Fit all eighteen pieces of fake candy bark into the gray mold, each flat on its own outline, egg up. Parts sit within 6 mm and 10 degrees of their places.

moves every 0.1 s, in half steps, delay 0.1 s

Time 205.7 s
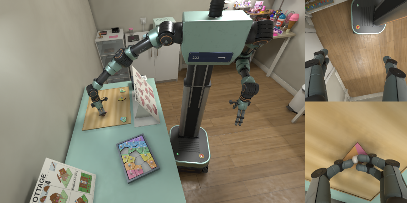C544 R390729452500600500564500423005t500486630i512511631m488506631e451625476 L635712422497600501518500598126t500575645i512426647m488426647e652644498

Ri500497499
Rt500504499i500496499m500499500
R500490500m500499500
R500480500
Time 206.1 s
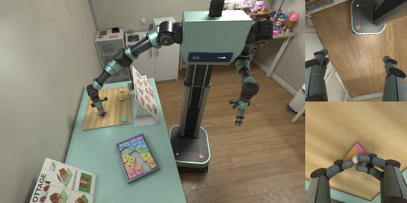C544 R390729452500600500564500423005t500486629i512511631m488506629e451625476 L635712422497600501518500598126t500575645i512426647m488426647e652644498

R503466492500502500500i500495498
R510452478500504500500
R521450453500508500500
R530460425500512500500
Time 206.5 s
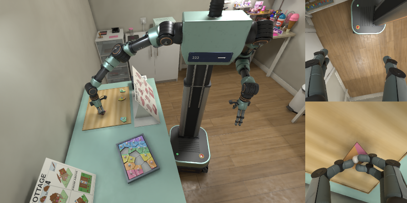C544 R391722450500600500562500422004t500487630i512511632m488506629e448618479 L635712422497600501518500598126t500575645i512426647m488426647e652644498

R540472399500516500500
R546478381499520498500
R548480371499522498500
R549484369500524500500
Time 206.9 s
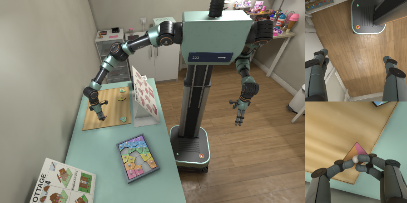C544 R399717428500600500552500415004t500487630i512511632m488506629e446614477 L635712422497600501518500598126t500575645i512426647m488426647e652644498

R550488371500522500500
R553492369500522500500
R555494373500522500500
R557494372500524500500
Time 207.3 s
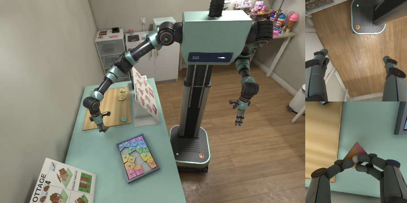C544 R408715402500600500538500408004t500487630i512511632m488506629e451628465 L635712422497600501518500598126t500575645i512426647m488426647e652644498

R558496375501524502500
R563498376499522503500
R568498378498522501500
R572498382500524500500
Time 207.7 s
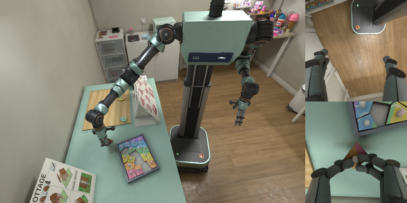C544 R420715376500600500523500403004t500487630i512511632m488506629e461638443 L635712421497600501518500598126t500575645i512426647m488426647e652644498

R580500390500526500500
R591502394498526501500t500502499i500494497
R601504407499526503500
R610506422501526502500
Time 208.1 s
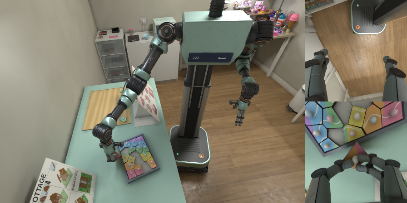C544 R437716353501600500505500400004t500487630i512511632m488506629e474638422 L635713421497600501518500598126t500575645i512426647m488426647e652644498

R624508440500528500500
R628510463498526501500
R629510484498524501500
R617510502500520500500
